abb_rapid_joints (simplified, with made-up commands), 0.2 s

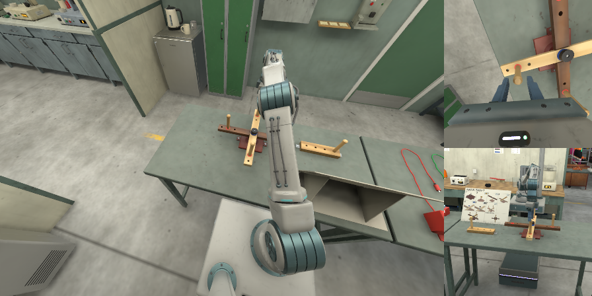R joints -22 58 -27 48 24 79 103, 730 140 194, 0 1 -100, -98 19 0, 38. Torso joints 587. Base. Camera -7 170 728, 55 15 -82, 27 -96 0
MoveAbsJ [-22.2,57.7,-27.4,47.8,23.7,78.6,102.9], v10, fine, tool0;
g_MoveTo 38.3;
Set_torso [587.1];
Set_base [0.0,0.0,0.0];

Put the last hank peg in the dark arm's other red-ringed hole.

MoveAbsJ [-20.9,54.5,-27.6,50.8,23.0,78.8,99.9], v200, fine, tool0;
